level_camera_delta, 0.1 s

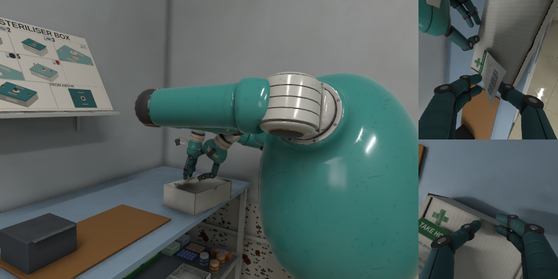R -75 299 1098, -22 97 11, 15 -8 99, 25, tips 0 -21 145, 12 21 146, -12 21 146. L -30 253 952, -52 78 35, 75 61 -26, 21, tips 0 20 146, 12 -19 146, -12 -19 147. Base. Camera 398, 1 14 99, 100 -5 0

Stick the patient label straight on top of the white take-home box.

R517502493501506502501t500499500i500501500m500501500 L464487458502495482499t500500500i500500500m500500500 B500500500
